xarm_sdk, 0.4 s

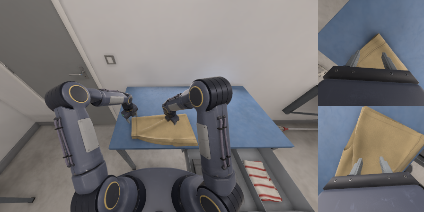R 496 -103 289, 17 -17 -97, -80 -60 -3, 51. L 525 200 281, 2 -1 -100, 77 -64 3, 66. Base. Camera 52 0 960, 66 -1 -75, -1 -100 0
right.set_servo_cartesian([495.9, -103.0, 288.5, -178.0, -13.9, -53.3])
right.set_gripper_position(391)
left.set_servo_cartesian([524.8, 200.1, 280.8, 178.4, -0.3, 50.0])
left.set_gripper_position(510)
base.move(0.0, 0.0, 0.0)

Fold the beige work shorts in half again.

right.set_servo_cartesian([462.8, -49.3, 290.9, -180.5, -19.4, -35.5])
right.set_gripper_position(507)
left.set_servo_cartesian([550.2, 205.1, 279.0, 177.5, -1.1, 33.1])
base.move(-0.1, 0.0, 0.0)
